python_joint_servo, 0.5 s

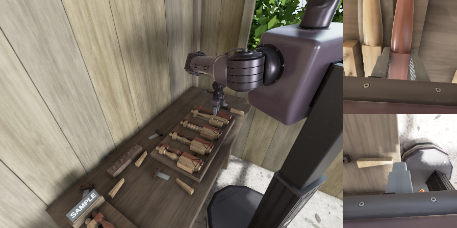R joints 85 62 -110 110 -68 -11 15, 405 -283 931, 0 0 -100, -86 -52 0, 0. L joints 79 -1 -115 68 -63 -2 11, 463 -34 863, 0 0 -100, 50 -87 0, 29. Torso joints 846. Base. Camera -259 608 1546, 74 -32 -59, -43 -90 -6
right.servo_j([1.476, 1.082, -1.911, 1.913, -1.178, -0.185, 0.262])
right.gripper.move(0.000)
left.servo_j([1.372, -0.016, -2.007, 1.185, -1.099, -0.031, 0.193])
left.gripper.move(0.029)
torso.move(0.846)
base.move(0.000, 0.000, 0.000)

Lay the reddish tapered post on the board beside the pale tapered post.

right.servo_j([1.472, 1.079, -1.913, 1.910, -1.173, -0.187, 0.260])
left.servo_j([1.348, -0.041, -2.043, 1.134, -1.063, -0.018, 0.188])
left.gripper.move(0.044)
torso.move(0.848)
